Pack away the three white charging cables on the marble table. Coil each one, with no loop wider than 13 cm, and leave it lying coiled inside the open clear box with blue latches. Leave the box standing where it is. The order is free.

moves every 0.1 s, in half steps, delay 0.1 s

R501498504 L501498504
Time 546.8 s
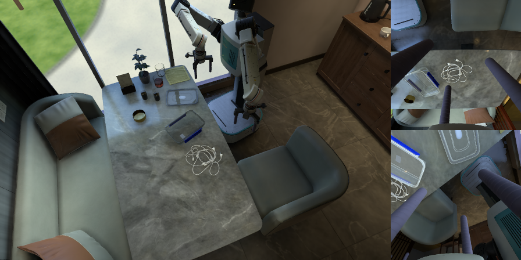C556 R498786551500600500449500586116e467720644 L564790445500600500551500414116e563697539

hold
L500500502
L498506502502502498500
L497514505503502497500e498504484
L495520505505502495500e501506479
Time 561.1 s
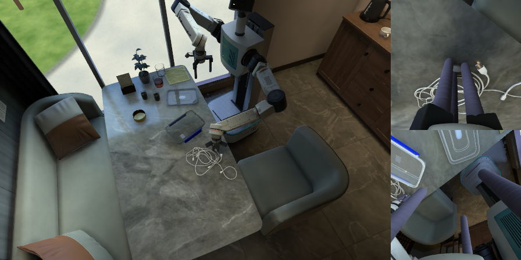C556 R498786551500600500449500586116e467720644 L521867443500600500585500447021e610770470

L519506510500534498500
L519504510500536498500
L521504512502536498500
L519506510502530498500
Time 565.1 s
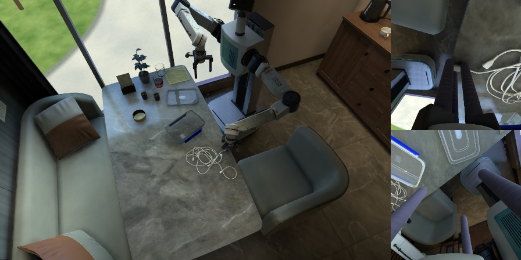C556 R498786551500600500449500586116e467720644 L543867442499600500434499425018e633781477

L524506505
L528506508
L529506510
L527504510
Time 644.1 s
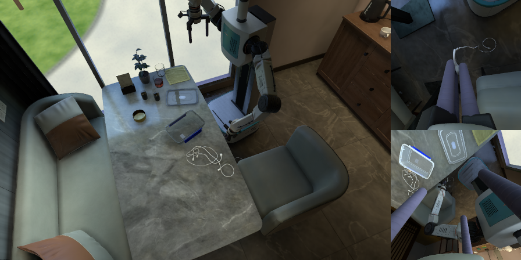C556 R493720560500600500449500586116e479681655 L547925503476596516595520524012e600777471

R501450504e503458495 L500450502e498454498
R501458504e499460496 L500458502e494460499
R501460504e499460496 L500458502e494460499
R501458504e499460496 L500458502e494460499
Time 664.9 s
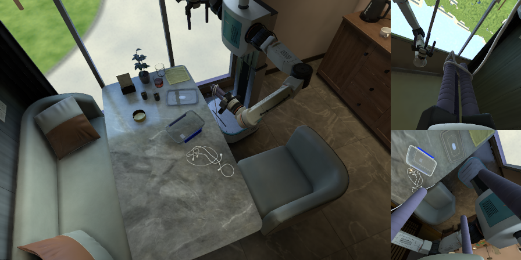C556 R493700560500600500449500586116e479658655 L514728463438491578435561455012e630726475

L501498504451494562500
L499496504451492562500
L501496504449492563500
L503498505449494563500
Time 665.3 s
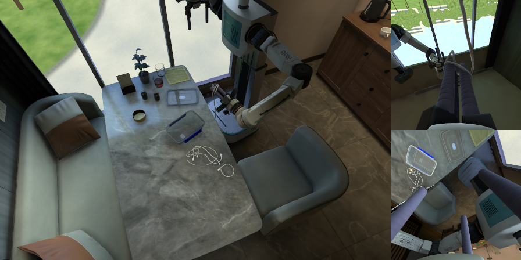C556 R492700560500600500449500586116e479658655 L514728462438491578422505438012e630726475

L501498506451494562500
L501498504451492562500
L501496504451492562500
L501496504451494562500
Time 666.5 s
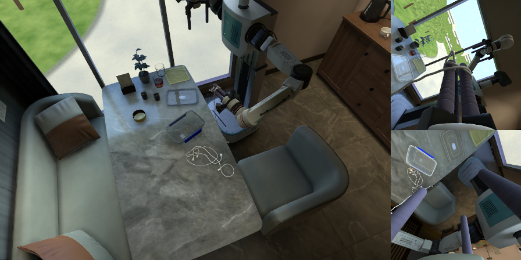C556 R493700560500600500449500586116e479658655 L514728463438491578521402505012e630728475

L501498504490498510500
hold
hold
hold
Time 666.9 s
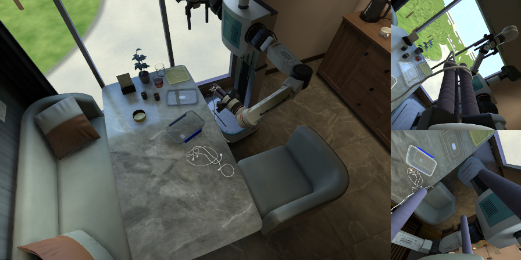C556 R493700560500600500449500586116e479658655 L514728463438491578528405512012e631728475

hold
hold
hold
L500498502493496495500
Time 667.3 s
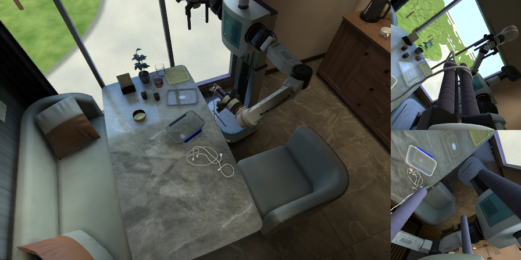C556 R493700560500600500449500586116e479658655 L514728463438491578528405512012e631728475

L500498500487490487500
L500500500481484480500
L500500498479478478500
L499500496476476477500
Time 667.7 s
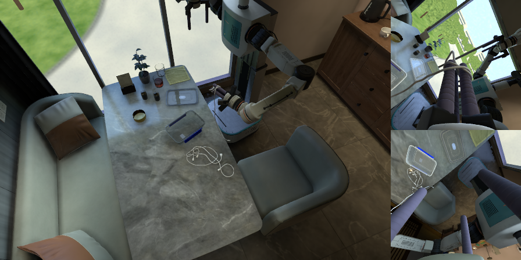C556 R493700560500600500449500586116e479658655 L514729462431507572516404524012e634730477

L499500494476474475500
L498502492478470474500
L498502492478466476500
L500500492478464476500
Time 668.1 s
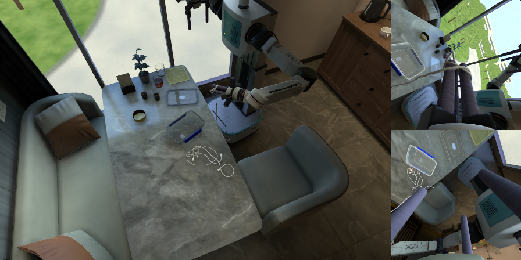C556 R493700560500600500449500586116e479658655 L513730460421531553491409540012e640737480

L502498489480464474500
L501498487481460471500
L501500487483454471500
L501500487485450471500
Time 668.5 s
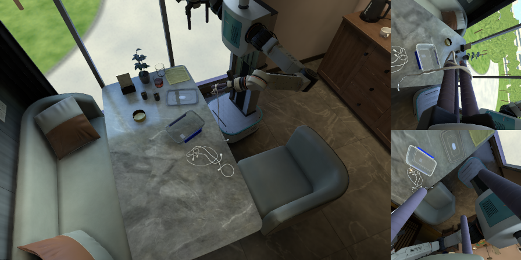C556 R493700560500600500449500586116e479658655 L513730457419553523460420546012e643740482

L503498485488448474500
L503496485493448477500
L505494487494446481500
L505494487494446481500
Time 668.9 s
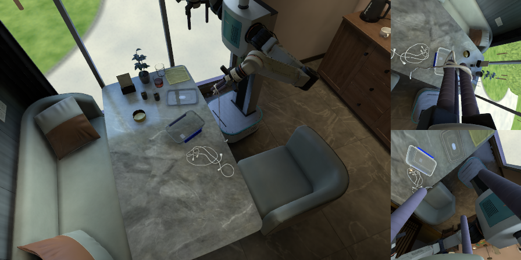C556 R493700560500600500449500586116e479658655 L514730453428569488431433529012e642737481

L506496488496446484500
L506496488499444488500
L508496490500444490500
L511500493500446490500
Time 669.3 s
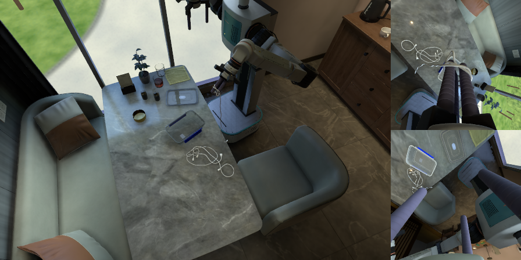C556 R493700560500600500449500586116e479658655 L515729449447575460418442499012e636728478

L512504497500446490500
L514506499502444491500
L515508501502444491500e452430497
L517514504500444492500e453424502
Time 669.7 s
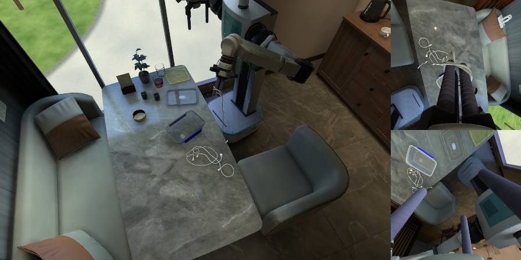C556 R493700560500600500449500586116e479658655 L518731448473578444422448465012e627717476

L523516509500442492500
L523518511501442494500
L523522513501440494500
L526526517503436493500
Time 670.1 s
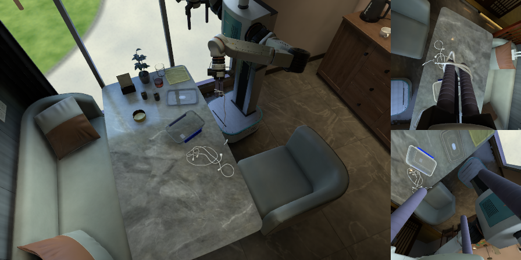C556 R493700560500600500449500586116e479658655 L522735449504579439442452434012e617701477

L527526519503434493500
L527526520503432495500e430424534
L524528523503430495500e423432538
L520530524505428495500e415440540
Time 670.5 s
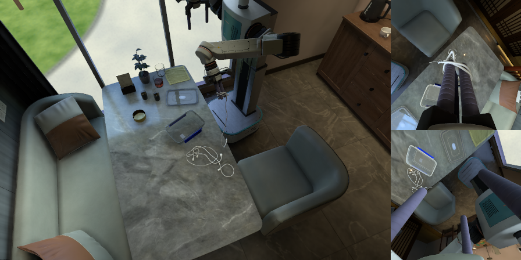C556 R492700560500600500449500586116e479658655 L528742452537579451480455413012e604682484

L512530528507422496500e406452540
L504530534510416498500e404466536
L492528537510414500500e405482532
L482524539509414502500e413496524
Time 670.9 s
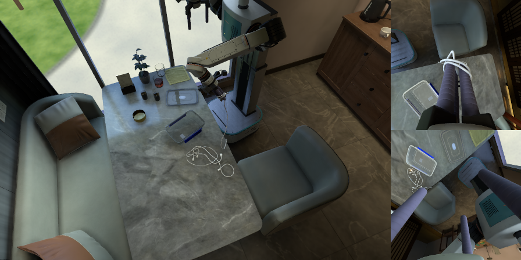C556 R492700560500600500449500586116e479658655 L530749458560579487534460415012e585671493

L476524540509414504500e429508514
L472522539509414504500e448514504
L472516537512410506500e470518495
L475504532513408505500e495516487
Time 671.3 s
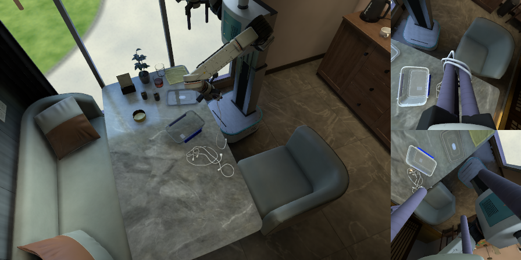C556 R492700560500600500449500586116e479658655 L524754466553579531581465452012e570671497

L477492526518408506500e522514479
L483474516526412506500e543516472
L490456509534416507500e562518467
L495444503545422510500e585528458
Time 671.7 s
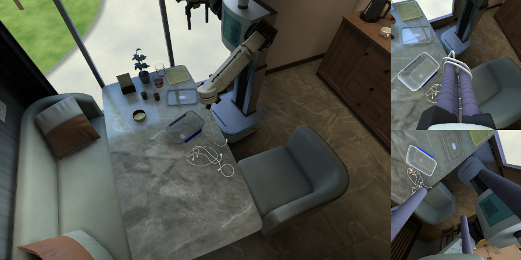C556 R493700560500600500449500586116e479658655 L519751469515572568595471510012e575673493

L496438499557428518500
L495442497565440526500
L497450497569452532500
L498454498569462532500
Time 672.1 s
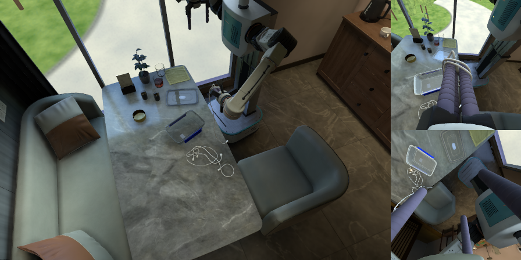C556 R493700560500600500449500586116e479658655 L517739468466535587585471544012e596680485

L498456498566470530500
L500460500555478526500
L502472500539486520500
L502484502521492512500
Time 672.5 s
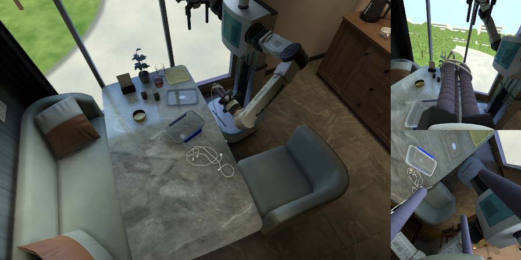C556 R493700559500600500449500586116e479658655 L517731466446486583581466548012e614696478

L501494504509498504500
L501496506
hold
hold
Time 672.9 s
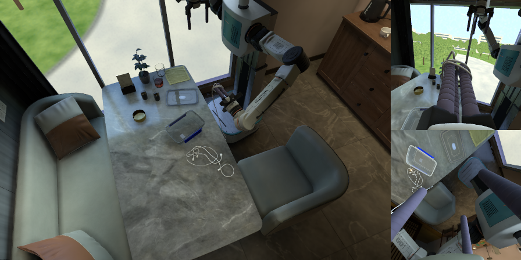C556 R492700560500600500449500586116e479658655 L517730466445479580581466547012e617701477

hold
hold
hold
hold
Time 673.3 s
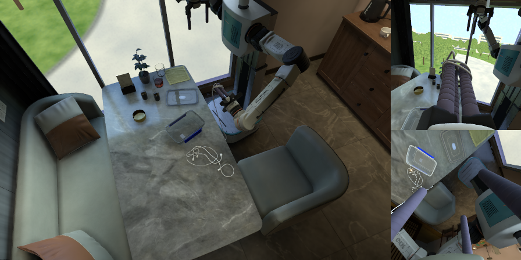C556 R493700560500600500449500586116e479658655 L517730466445479581581466547012e617701477

L501496504500496510500
L501494504503492522500e501518494
L501494504499486539500
L501492504492478555500
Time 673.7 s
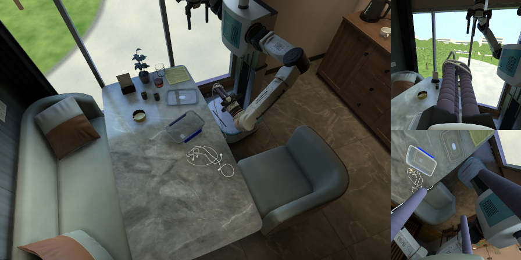C556 R493700560500600500449500586116e479658655 L517729466444472578583475550012e618702476

L500492502481472562500
L500492502471470562500e499520494
L499492504464468559500e493508495
L497492505460466558500e495504497
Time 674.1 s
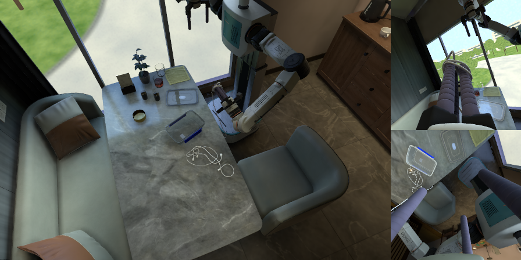C556 R493700560500600500449500586116e479658655 L517728466445458573571522567012e620709475

L499494504458466557500e498504498
L499494504457466555500
L499492504457466555500e496498499
L499492504457466555500e496498499
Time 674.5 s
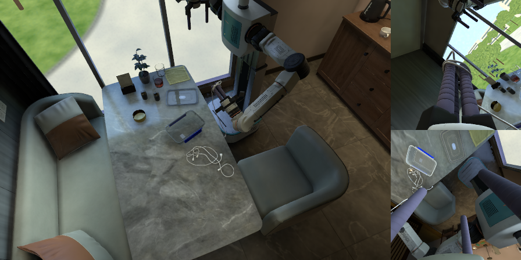C556 R493700560500600500449500586116e479658655 L516728466445458572533568566012e620709475

L499494506455466555500e496498499
L499494506455466555500
L499492504455466553500
L499494504452468552500e494490501
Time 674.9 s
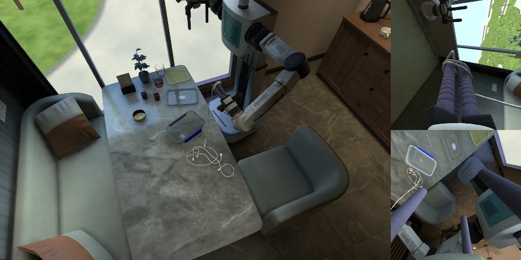C556 R492700560500600500449500586116e479658655 L515727466444458571485590540012e621709475

L497494505448468551500
L497494507442470552500e516518500
L497496507438470553500e536554498
L499496504436472553500e541570499
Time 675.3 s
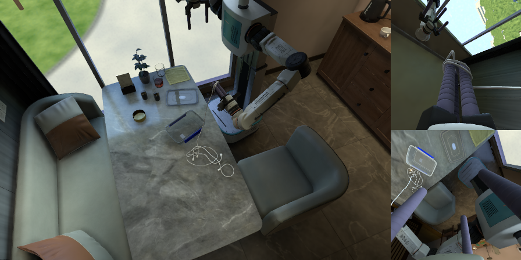C556 R492700560500600500449500586116e479658655 L514726466442466574444583495012e622709476

L498494502432474554500e529558500
L498494502431474557500
L497496507431478559500
L495496507434482560500
